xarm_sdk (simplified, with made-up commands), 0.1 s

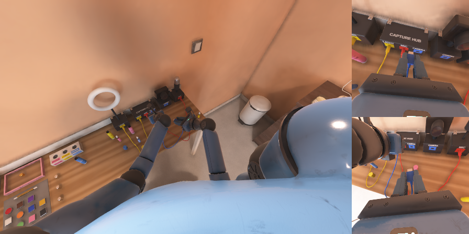R 496 -157 945, 65 49 -59, 60 -80 0, 20. L 623 -19 900, 73 23 -64, 30 -95 0, 20. Base. Camera 97 -21 1656, 51 -16 -85, -30 -95 0
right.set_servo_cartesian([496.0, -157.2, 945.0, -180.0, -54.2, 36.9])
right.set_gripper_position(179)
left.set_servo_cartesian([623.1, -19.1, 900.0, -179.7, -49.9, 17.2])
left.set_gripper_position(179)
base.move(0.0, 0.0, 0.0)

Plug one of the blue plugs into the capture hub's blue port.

right.set_servo_cartesian([505.7, -171.8, 932.7, -180.2, -54.8, 35.5])
right.set_gripper_position(0)
left.set_servo_cartesian([639.2, -36.1, 867.0, -180.3, -49.6, 15.5])
left.set_gripper_position(0)
